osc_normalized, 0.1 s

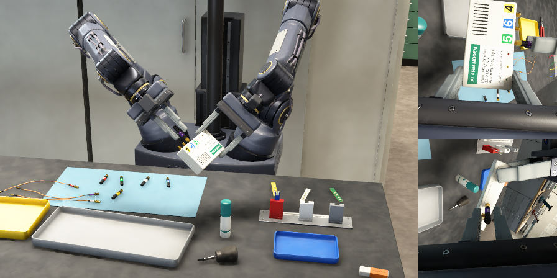R 565 39 239, 16 77 -62, -31 63 71, 18. L 520 111 199, 38 -63 -68, -16 -77 62, 70. Camera 1938 412 845, -89 -19 -40, -22 98 1

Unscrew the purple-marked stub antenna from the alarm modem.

[0.003, -0.002, 0.000, 0.062, 0.261, -0.208, 0.67, 0.000, 0.000, 0.000, 0.000, 0.000, 0.000, -0.08]
